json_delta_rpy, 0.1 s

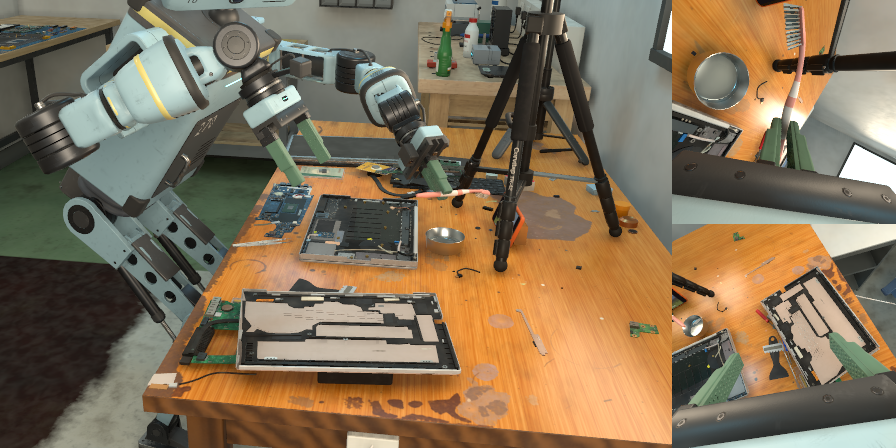R 494 -493 256, 57 -4 -82, -7 -100 0, 110. L 681 -205 132, 56 -61 -56, 41 -38 83, 9. Base. Camera 780 -1468 597, -22 89 -40, 97 25 3

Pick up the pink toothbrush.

{"left": {"position": {"x": -4.2, "y": -3.3, "z": -0.1}, "rotation": {"roll": -2.3, "pitch": 2.5, "yaw": 0.0}, "grip": 0.00}}
